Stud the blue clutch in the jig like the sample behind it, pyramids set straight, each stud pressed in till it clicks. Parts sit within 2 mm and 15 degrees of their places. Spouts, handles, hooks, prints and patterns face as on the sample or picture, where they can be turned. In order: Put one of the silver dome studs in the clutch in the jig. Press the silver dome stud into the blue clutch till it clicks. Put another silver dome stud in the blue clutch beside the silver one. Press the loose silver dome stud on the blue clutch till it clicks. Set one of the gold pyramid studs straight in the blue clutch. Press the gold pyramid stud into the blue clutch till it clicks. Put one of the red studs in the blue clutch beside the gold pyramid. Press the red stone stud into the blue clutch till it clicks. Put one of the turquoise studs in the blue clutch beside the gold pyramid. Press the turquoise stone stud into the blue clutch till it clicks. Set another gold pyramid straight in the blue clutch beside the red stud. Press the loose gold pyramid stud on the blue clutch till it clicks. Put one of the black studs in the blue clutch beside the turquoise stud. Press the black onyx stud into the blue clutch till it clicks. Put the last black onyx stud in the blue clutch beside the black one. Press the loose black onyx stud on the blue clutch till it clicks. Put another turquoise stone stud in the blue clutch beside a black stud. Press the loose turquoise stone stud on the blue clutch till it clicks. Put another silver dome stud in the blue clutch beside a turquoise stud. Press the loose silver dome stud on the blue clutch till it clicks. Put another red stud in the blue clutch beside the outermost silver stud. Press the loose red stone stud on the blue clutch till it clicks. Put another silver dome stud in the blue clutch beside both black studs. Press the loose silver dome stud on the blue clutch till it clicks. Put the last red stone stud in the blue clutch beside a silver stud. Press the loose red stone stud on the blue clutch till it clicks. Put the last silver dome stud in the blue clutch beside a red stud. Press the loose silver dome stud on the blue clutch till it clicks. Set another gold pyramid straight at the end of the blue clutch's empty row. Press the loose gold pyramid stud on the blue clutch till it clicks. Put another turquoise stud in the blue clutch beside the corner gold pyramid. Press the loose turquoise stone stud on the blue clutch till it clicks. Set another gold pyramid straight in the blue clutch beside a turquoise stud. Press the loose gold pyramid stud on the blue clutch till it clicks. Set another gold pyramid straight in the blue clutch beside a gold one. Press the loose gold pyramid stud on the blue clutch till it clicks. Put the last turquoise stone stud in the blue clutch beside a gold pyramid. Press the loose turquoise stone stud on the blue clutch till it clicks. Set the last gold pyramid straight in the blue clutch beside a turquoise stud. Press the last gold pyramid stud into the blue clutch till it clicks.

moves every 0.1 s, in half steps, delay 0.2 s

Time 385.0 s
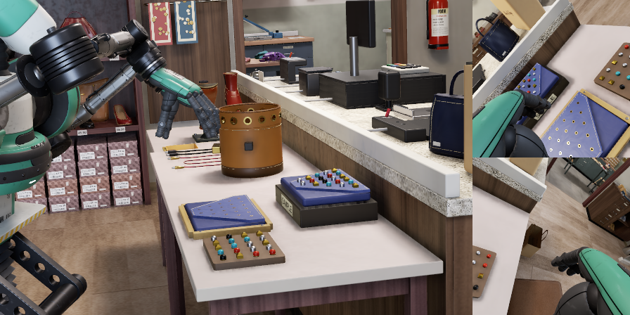C511 R474567647500600500599500484096t515488623i521606624m504606625r487607622l472604602e434521567 L467586757500600500401500516096t515512623i521394624m504394625r487393622l472396602e374585762

hold
Lm500502500
Li498500500m500519499r500511501l500502501
Li496500500m500544485r500542494l502524507
Li495500500m502555462r502563467l506554496
Lm502540456r503550448l507561468
Li498500500r502523457l505538455
Ll501511465
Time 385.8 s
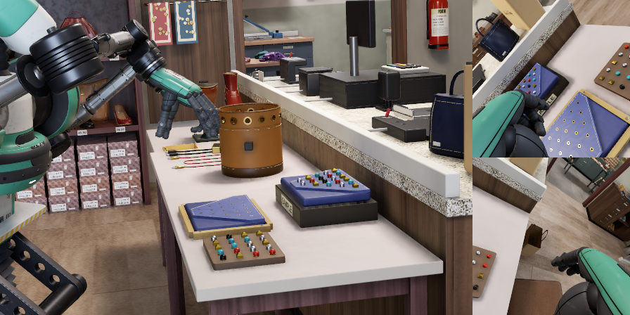C511 R474567647500600500599500484096t515488623i521606624m504606625r487607622l472604602e434521567 L467586757500600500401500516076t515512623i517395624m505448599r488450602l476438605e374585762

Lm500501494l500500486
Li500501500m500500495r500499495l500499494
R499500496 L503502494t500494501i500506501
R496500487 L507506485500502500500t500489501i500511501
R494500475 L515514468500504500500t500488501i500514498
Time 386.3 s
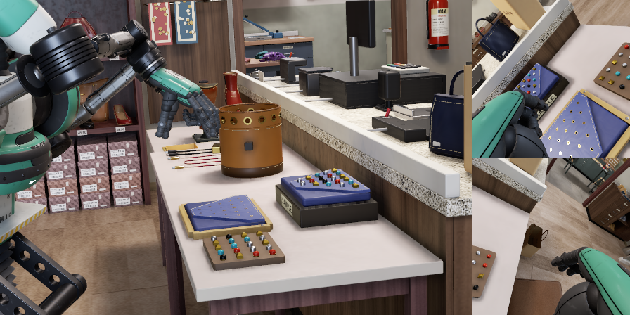C511 R474567647500600500599500484096t515488623i521606624m504606625r487607622l472604602e434521567 L467586757500600500401500516071t515512623i515396624m506456575r490460568l478462561e374585762

R490498460 L524522453500504500500t500489499i500514492
R487498443 L533530434500504500500t500489493i500513484
R483500430 L541540420500506500500t500488485i500511485
R481500420 L547546408500506500500t501490484i501510491
R480500412 L548550406498506500500t501491489i502511498
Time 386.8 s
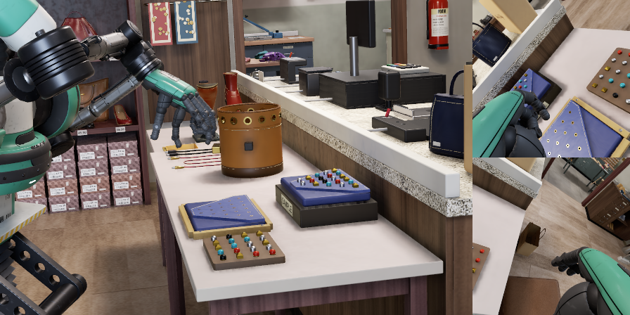C511 R472567638500600500599500484096t515488623i521606624m504606625r487607622l472604602e431522559 L473592746500600501402500519039t515492621i516419613m506456574r490460566l478461560e376584763

R479498407 L548550406498506498500t501488495i501510500e543460521
R477500407 L548552406498506498500t501490498i501505500
R478500411 L548556406498506498500t500495500i500501500
R479500418 L547556408498508500500t500496498i501507497m500500499r500500498l501500498
R483498430 L544558414t500504500i500502500m501500500r501500500l501500500
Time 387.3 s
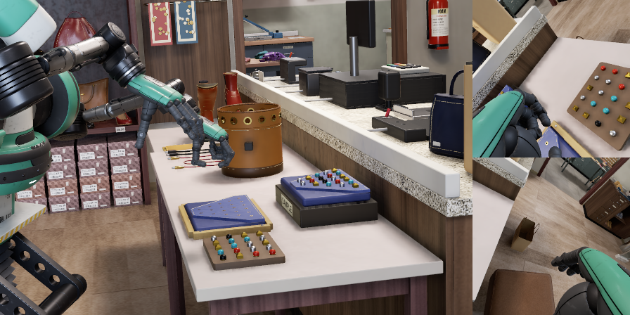C511 R467567616500600500599500484096t515488623i521606624m504606625r487607622l472604602e418526539 L486605723500600500403500524017t517476606i517432608m506457574r490460566l478461560e387575768

R487498445 L540556428500504500500t500499500m500500501r500500501
R491500458 L537556437500504498500t500497499i500503499m500500501r500500501l500499500e617344466
R493500468 L539560433500506498500t501486496i502513494m500500497r500500497l500500498e623384439
R496500477 L539570421498506500500t501498500i500499500m500499500r500500499l499500500
L539574423498506500500m500500501r500500501l500500501
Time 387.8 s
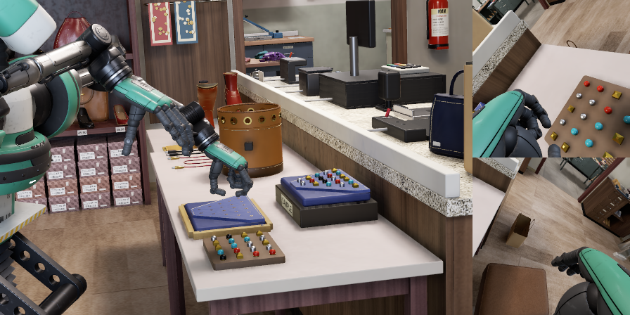C511 R463567602500600500599500484096t515488623i521606624m504606625r487607622l472604602e405532527 L496617705500600501404499529013t517474606i518435607m506457574r490460566l479461560e413542767

L535572433496506499500m500500502e592506430
L529562448r500500501e570512441
L520550463498504498500e552508452
R498500500 L512534478500504498500
L506518489500504498500
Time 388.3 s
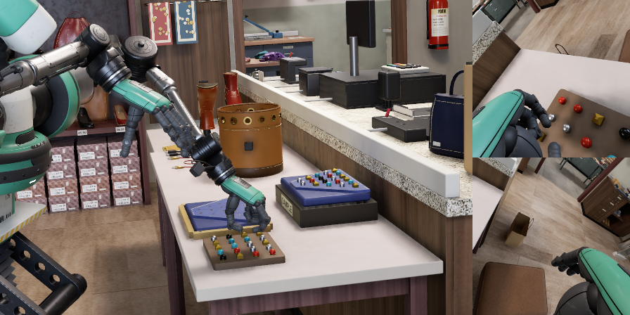C511 R463568599499600500599501484096t515488623i521606624m504606625r487607622l472604602e402532526 L505636687499600500406499534011t518472606i518434607m506457574r490460566l479461560e439535749

L503506496
hold
hold
hold
hold
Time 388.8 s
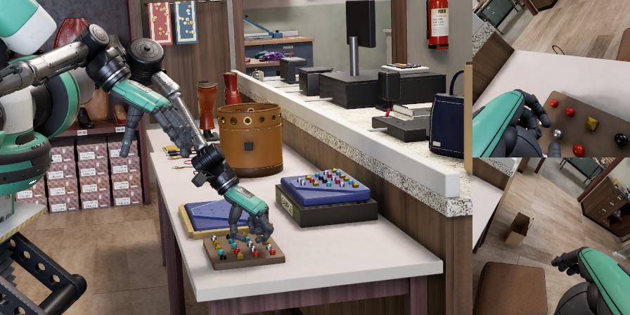C511 R462567599499600500599501484096t515488623i521606624m504606625r487607622l472604602e402533526 L506640684500600500407500536012t518472606i518434607m506457574r490460566l479461560e444537744

L503500496
L505502495
L506504491498502500500
L505506495
L502510498
L500512500
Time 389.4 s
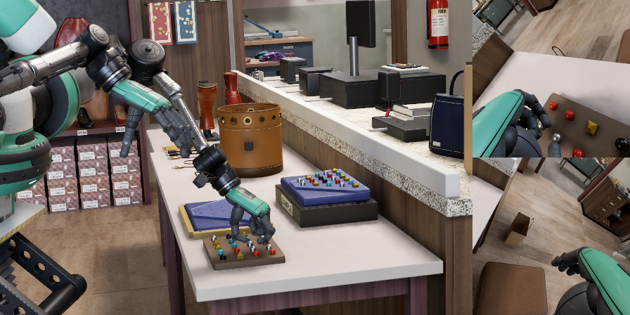C511 R462567599499600500599501484096t515488623i521606624m504606625r487607622l472604602e402533526 L507641683500600500407500536012t518472606i518434607m506457574r490460566l479461560e444537744

L500510500
L500506500e505498493
L500506500e506492491
L500506500e508494487
L498508500e505500493
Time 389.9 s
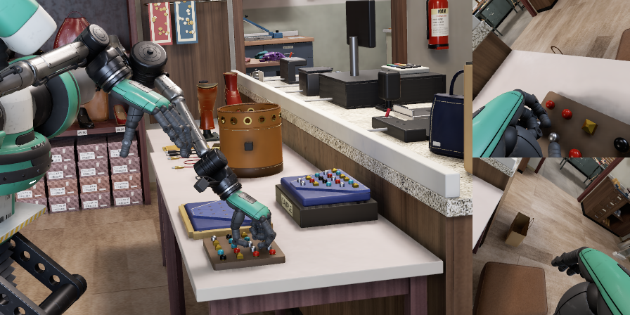C511 R463567599499600500599501484096t515488623i521606624m504606625r487607622l472604602e402533526 L507643683500600499407500537012t518472606i518434607m506457574r490460566l479461560e445539743

L498508500e502504498
L498506500e502506498
L500506500e502506498
L500506500e500506502
L500508500
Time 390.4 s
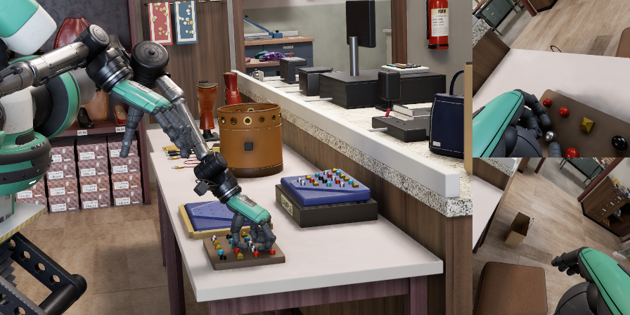C511 R463568599499600500599501484096t515488623i521606624m504606625r487607622l472604602e402533526 L507645683500600499407500537012t518472606i518434607m506457574r490460566l479461560e446539741

L498498500
Lt499500501i499499502
hold
R500498500
hold
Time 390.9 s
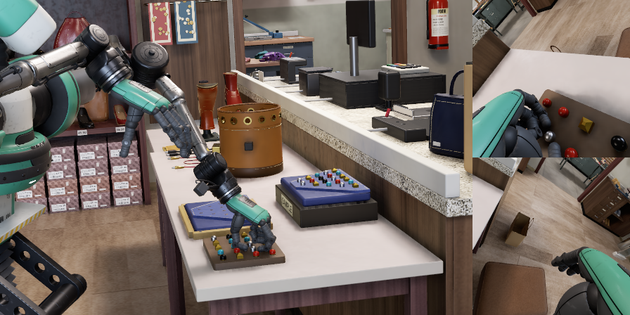C511 R463568599499600500599501484096t515488623i521606624m504606625r487607622l472604602e402533526 L507645683500600499407500537012t517472606i517435607m506457574r490460566l479461560e446539741

Li500499500
Lt501495499i501504500
Li501505500
Lt500495500
Li500505500
Li500505500
Lt500499500i500505500
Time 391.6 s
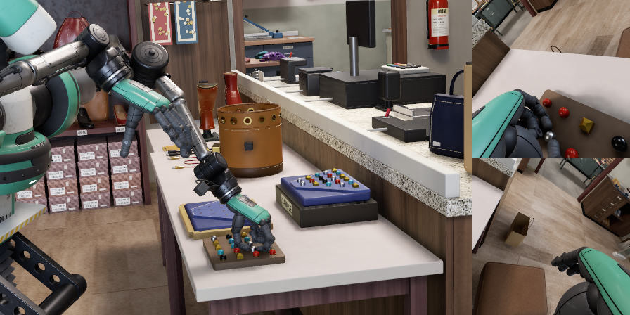C511 R463567599499600500599501484096t515488623i521606624m504606625r487607622l472604602e402533526 L507645683500600499407500537006t518468606i518438608m506457574r490460566l479461560e446539741

Lt500501499i500501499
Lt501498498i501502498m500500498r500500498l500500498
Lt501495497i501504497m500500497r500500497
Lm500500497r500500497l501500497
L500496500t500494498i501506498m500500497r500500497
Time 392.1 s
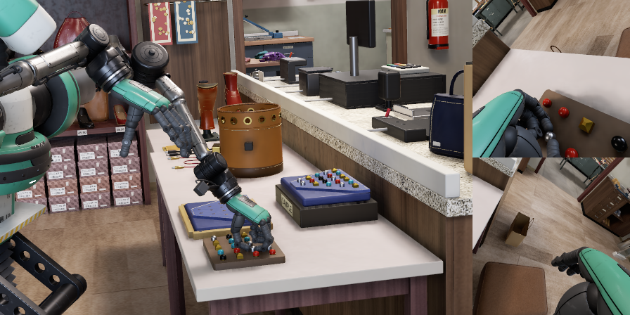C511 R463567599499600500599501484096t515488623i521606624m504606625r487607622l472604602e402533526 L507645683500600499407500537003t517468607i518442608m506457574r490460566l479461560e446539741

L500490500m500500497r500500497l501499497
L500478502502498500500m500500497r500500497
L499462506502494500500i501507497m500500497r500500497l500500498
L493450517500492500500m500500497r500500497l500500498
L483450544500488500500
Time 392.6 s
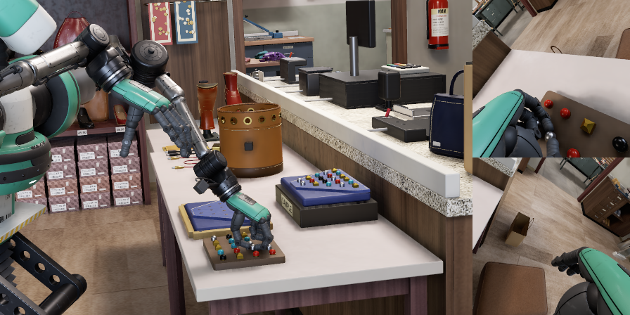C511 R463567599499600500599501484096t515488623i521606624m504606625r487607622l472604602e402533526 L507643683500600500407500536002t518467606i519442608m506456569r490460561l479460555e446538741

L470460572500486500500m500500497r500499498l500499498
L463476591500484500500
L458492598500484502500e425502563
L457498600502484502500m500499498r499499499l500499499
L457498600502484500500
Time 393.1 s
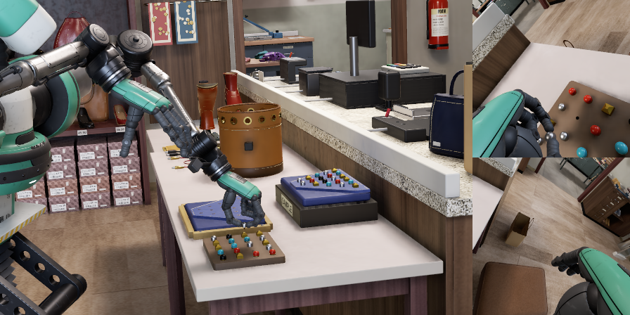C511 R463567599499600500599501484096t515488623i521606624m504606625r487607622l472604602e402533526 L502633696501600500404501526002t518467607i519442608m506456564r491459558l479459552e434532752

L458500598500484500500e416502545
L458502598500484502500r500499499e436478522
L459498603502484502500e448452506
L457500604502484500500e456452499
L458498607502484500500e456452497
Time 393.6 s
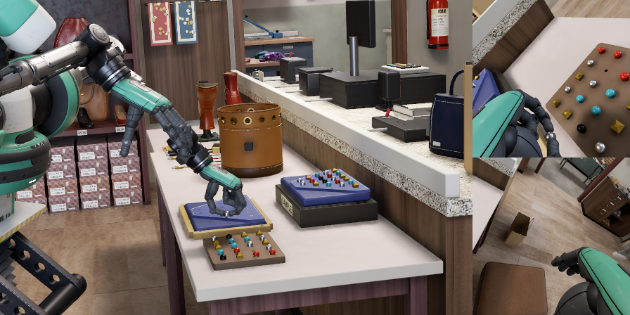C511 R462567599499600500599501484096t515488623i521606624m504606625r487607622l472604602e402532526 L491633721500600499401501513003t518467607i519442608m506455562r490458556l478458551e413532765

L456498606502484500500
L456498606502484502500
L457498602502484502500
L460500599502484500500
L464504585500484500500
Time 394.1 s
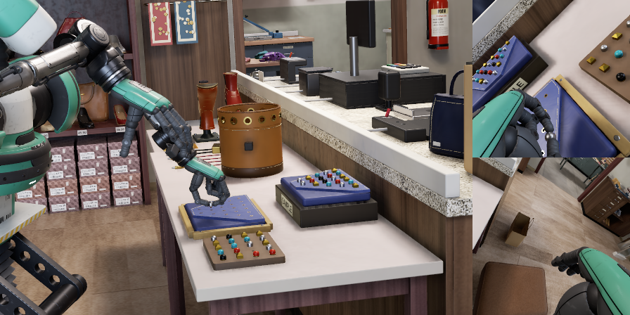C511 R462567599499600500599501484096t515488623i521606624m504606625r487607622l472604602e402533526 L481633747500600500400500499003t518467607i519442608m506455562r490458556l478458551e402523765

L470510570500484500500
L480516549502486502500
L490518525502490500500
L496516510502494500500
hold
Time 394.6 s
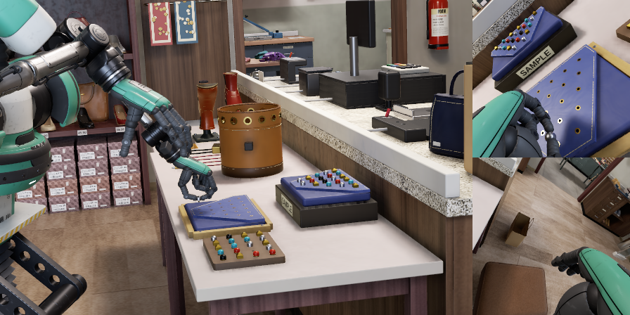C511 R462567599499600500599501484096t515488623i521606624m504606625r487607622l472604602e402533526 L472635767500600500401500486003t518467607i519442608m506455562r490458556l478458551e394522766

hold
hold
L502508500
L502516500
L502520500
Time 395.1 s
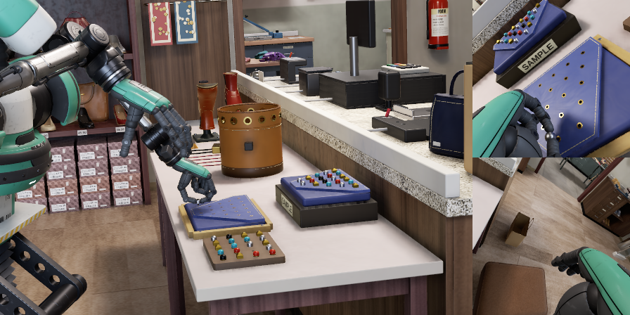C511 R463567599499600500599501484096t515488623i521606624m504606625r487607622l472604602e402533526 L472637769500600501401500483003t518467607i519442608m506455562r490458556l478458551e393524767

L502516500
L502510500
hold
L498500500
hold
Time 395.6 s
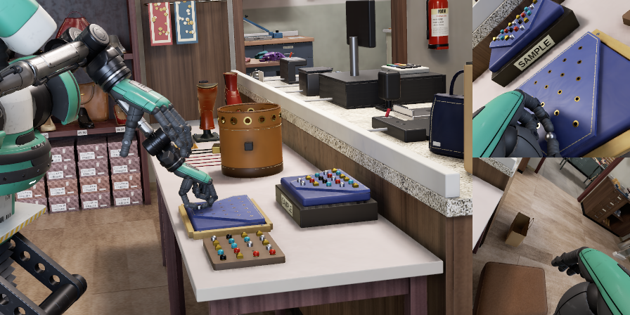C511 R463567599499600500599501484096t515488623i521606624m504606625r487607622l472604602e402533526 L473641769500600501401500483003t518467607i519442608m506455562r490458556l478458551e394528768

hold
L500498500t500497499i500504498
Lt500499500i500501500
L500498500t500501500i500499500
L500498500t500502500i500498500
Lt500503500i500497499
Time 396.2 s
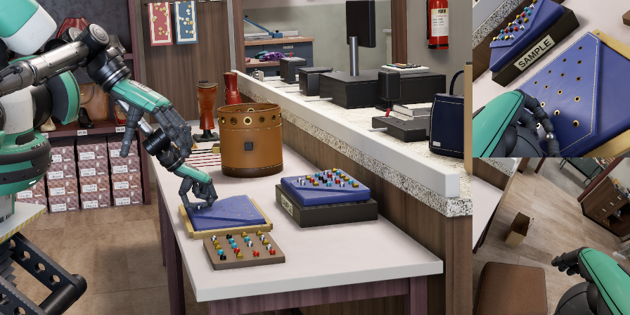C511 R463567599499600500599501484096t515488623i521606624m504606625r487607622l472604602e402533526 L472641769500600501401500483003t518467607i518442609m506455562r490458556l478458551e394528768

L500498500t500503500i500497500
L500492500t500505500i499493500m500501504r500500503l500502502
L500484500t500502500m500501506r500501504l500501503
L506482503i499497499m500500506r500503505l501502506
L513486506m500500506r500501505
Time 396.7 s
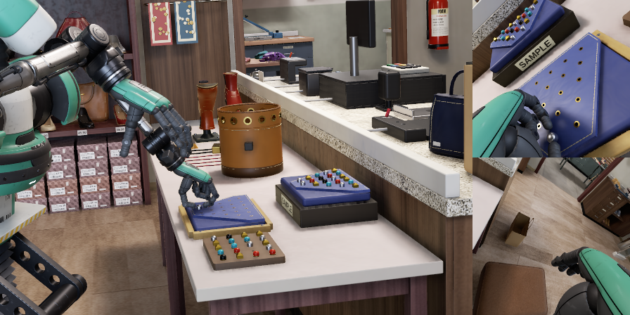C511 R463567599499600500599501484096t515488623i521606624m504606625r487607622l472604602e402533526 L472640769500600501401500483011t518472607i518436608m506456565r490458558l478459552e394528768

L517496507m500500506r500500504l500500503
L517504507r500499503l500500502
L512514504r500500502l500500502
L504520501r500500502
L498532498
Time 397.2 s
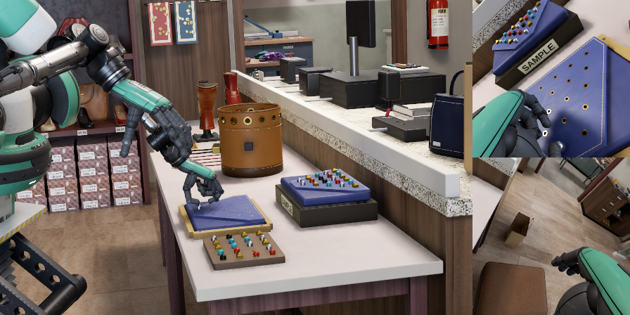C511 R463567599499600500599501484096t515488623i521606624m504606625r487607622l472604602e402533526 L476638770500600501401500483012t518472607i517434608m506457573r490459564l478460558e396526767

L496546499
L498544500t501502503
Lt501503505
Lt501505508
Lt501506510
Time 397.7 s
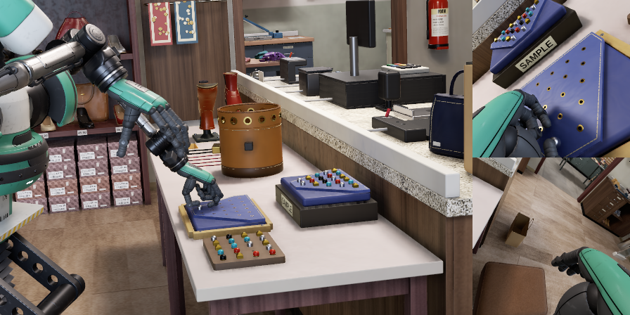C511 R461567598500600500599500484096t515488623i521606624m504606625r487607622l472604602e402533526 L475641770500600501401501483008t517468599i517434608m506456574r490459566l478461559e396530768

Lt501507511
L506522503t501508512
L508500503t502509512
L508486501498502502500t502509512
L507480497498506500500t502509509
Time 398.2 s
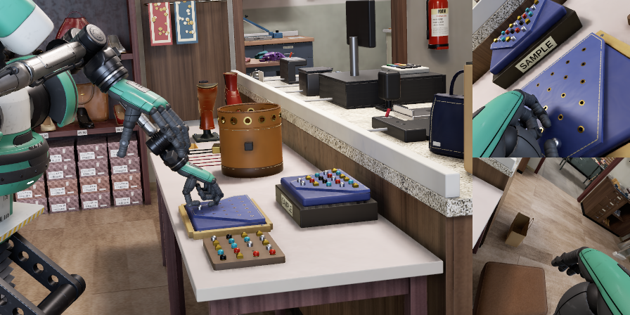C511 R462567598500600500599500484096t515488623i521606624m504606625r487607622l472604602e402533526 L475640770500600501401500483009t517470602i517434608m506456574r490459566l478461559e397529768

L505480481500510500500
L511482459500514498500
L523488435500516498500t500497497
L534494414500518500500t499494494
L541500399500518500500t499494495e544504493
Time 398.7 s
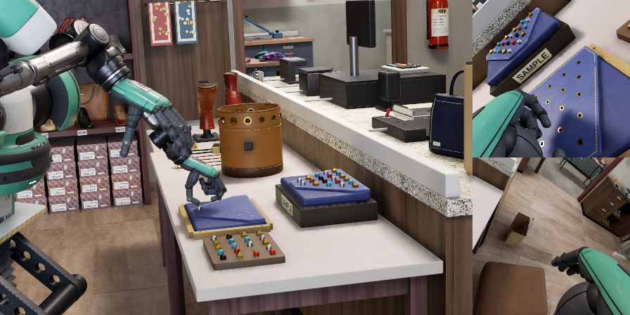C511 R462567599499600500599501484096t515488623i521606624m504606625r487607622l472604602e402533526 L478635765500600500400500491018t518479613i517434608m506456574r490459566l478461559e399524766

L542500393500518500500e548512494
L542500391500518500500
L542500389500518500500t500499499
L542500389500518500500
L544498390498518500500e552536490
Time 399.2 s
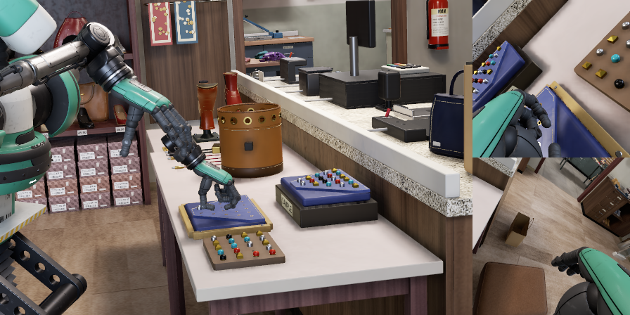C511 R463567599499600500599501484096t515488623i521606624m504606625r487607622l472604602e402532526 L487635742500600501400500505012t518472607i517434608m506456574r490459566l478461559e409526764

L544498392498518498500e562524478
L544498392498518498500
L544500394498518498500
L543500396498518500500
L535508410500518500500
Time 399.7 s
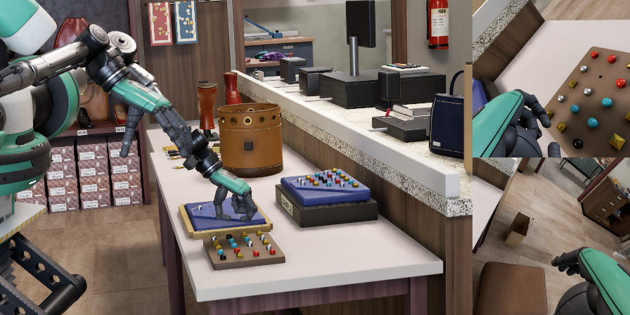C511 R463567599499600500599501484096t515488623i521606624m504606625r487607622l472604602e402533526 L499636711499600501402499522011t518472606i517434608m506456574r490459566l478461559e424532760

L528518430500518498500
L517524456498514498500
L509522479498510498500
L503514494
hold
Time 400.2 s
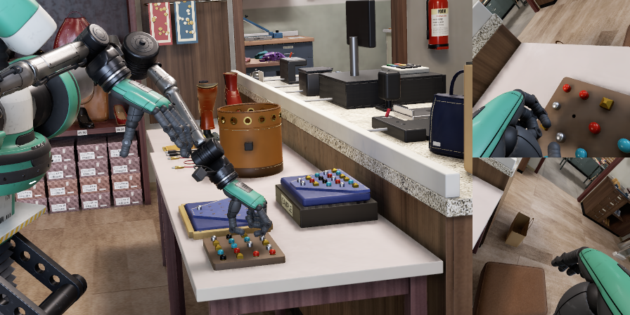C511 R463567598499600500599501484096t515488623i521606624m504606625r487607622l472604602e402533526 L506640693499600501406499535011t518472606i517434608m506456574r490459566l478461559e440533747

L500500502498500500500
hold
hold
L500510500
L500520500
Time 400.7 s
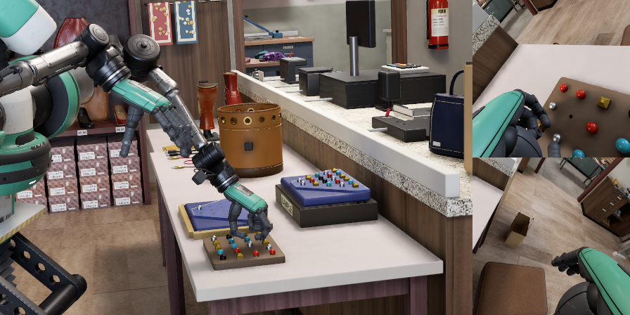C511 R463567599499600500599501484096t515488623i521606624m504606625r487607622l472604602e402533526 L506641693500600500407500537011t518472606i517434608m506456574r490459566l478461559e441535747

L500524500
L500516500
hold
hold
hold
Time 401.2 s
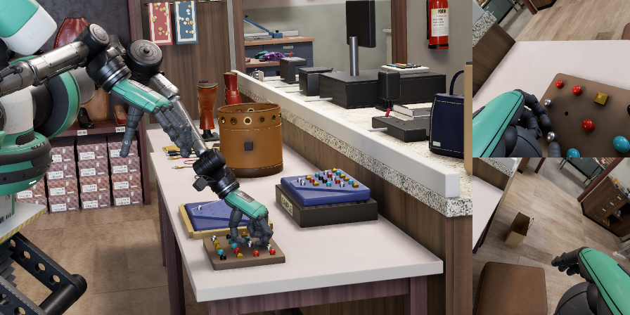C511 R463567599499600500599501484096t515488623i521606624m504606625r487607622l472604602e402533526 L506645693500600500407500537011t518472606i517434608m506456574r490459566l478461559e442538747

Lt500496500i501505500
hold
Lt500496500i501505500
L500500500i500505500
Lt500498500i500505500
Lt500498500i500505500
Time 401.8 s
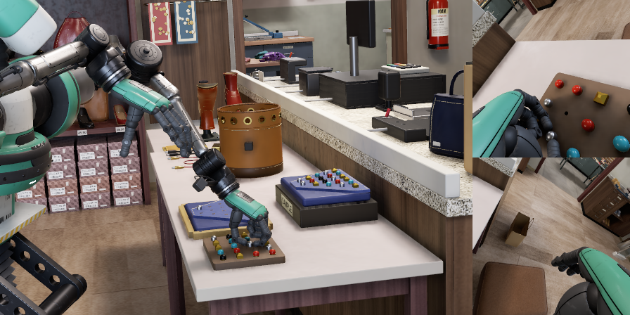C511 R463567599499600500599501484096t515488623i521606624m504606625r487607622l472604602e402533526 L506645693500600500407500537005t518468606i518439608m506456574r490459566l478461559e442538747

Lt500500499i500501499
Lt501498498i501502498m500500498r500500498l501500498
Lt501496497i501504497m500500497r500500497
Lm500500497l501500497
L500496500t500495498i501506497m500500497r500500497
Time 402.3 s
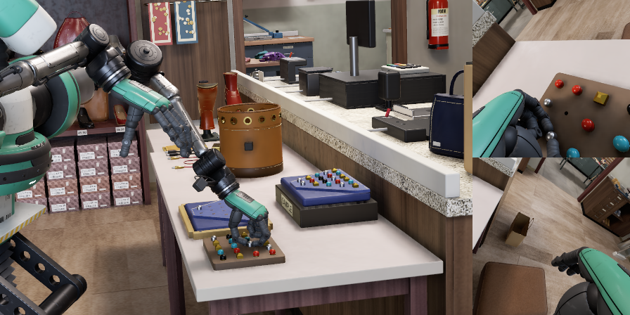C511 R463567599499600500599501484096t515488623i521606624m504606625r487607622l472604602e402533526 L506645693500600500407500537003t518467606i519442608m507456573r490459565l479461558e442538747

L500488500t500496499i501506498m500500497r500500497l500500498
L497474504500498500500t499498500i500504499m500500497l500500498
L495458507500494500500m500500497r500500497l500500498
L488450526500488500500r500499498l500499498
L475454555500484500500t500498499e447468540
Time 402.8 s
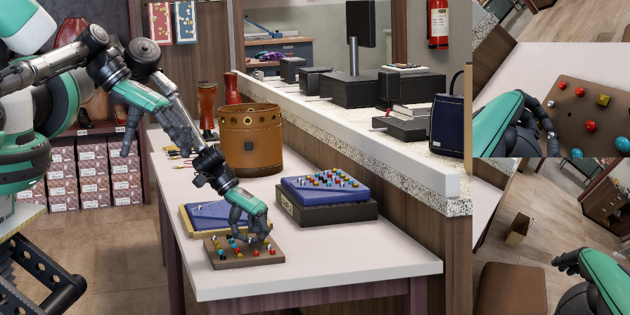C511 R463567599499600500599501484096t515488623i521606624m504606625r487607622l472604602e402533526 L506642693500600500407500536002t518466606i518442608m507456568r490460561l479460555e441536747

L462470583502480500500e430484554
L454484596500480500500t500497498i501504497e415502563
L449496601500480502500t500496498i501505497m500499499r499499499l500499499e409514560
L450500597500482502500m500499498r499499498e411508548
L450502597502482502500t500495497i501507496m500499498l500499498e426486529
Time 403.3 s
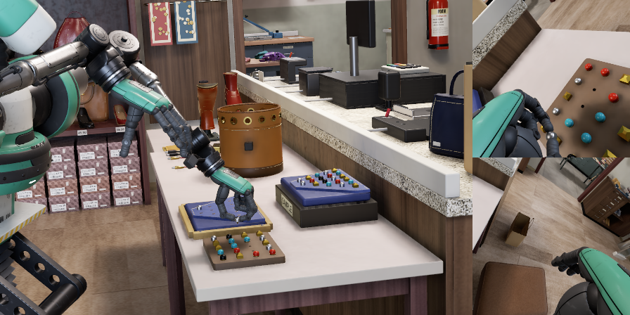C511 R462567599499600500599501484096t515488623i521606624m504606625r487607622l472604602e402533526 L498633711500600500402500521002t517466606i518442608m507456566r490459559l479459553e426532758

L451500599502482500500m500500498r500499498e441466513
L450498605502480500500e447450503
L448500607502480500500m500500499
L448500605500480502500
L451500599500480502500
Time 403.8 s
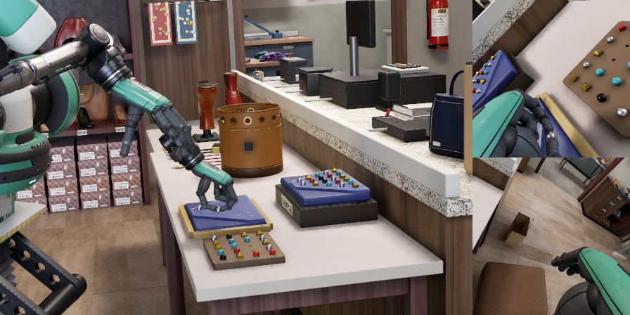C511 R463567598499600500599501484096t515488623i521606624m504606625r487607622l472604602e402532526 L485634736500600500400500505002t518466606i518442608m507455563r490457556l478458551e408528765

L457506588502480500500t500496498i501506497
L464514569502480500500t500498499i501504498
L476520545502484500500m500500501r500500501l501501501
L488520522502488502500t500499499m500500502r500501502
L497516508m500501503l501501502
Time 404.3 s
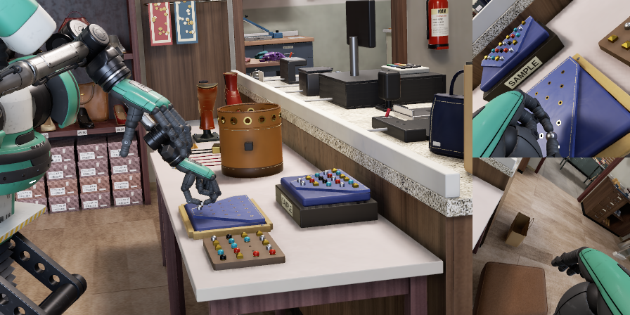C511 R462567599499600500599501484096t515488623i521606624m504606625r487607622l472604602e402533526 L475635758500600500401500488003t518466606i518442608m507455563r490457556l478458551e396523766

L500508502500498500500r500500502
hold
hold
hold
L500502498
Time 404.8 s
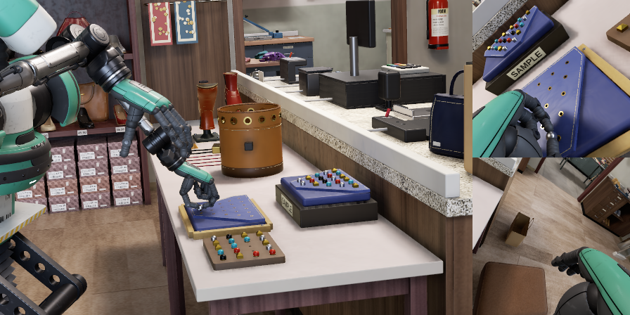C511 R463567599499600500599501484096t515488623i521606624m504606625r487607622l472604602e402533526 L474638760500600500401500484002t518466606i519442608m507456566r490458559l479459553e395526767

L500506498
L500512498
L500514498
hold
hold
hold
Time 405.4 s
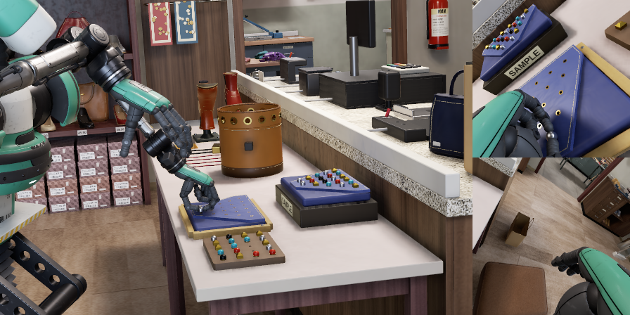C511 R463567599499600500599501484096t515488623i521606624m504606625r487607622l472604602e402533526 L474640759500600500401500484002t518466606i519442608m507456566r490458559l479459553e396528768

hold
L500500502
Lt500499500i500502499
L500498500t499500500i500501500
Lt500501500i500499500
Lt500502500i500498500
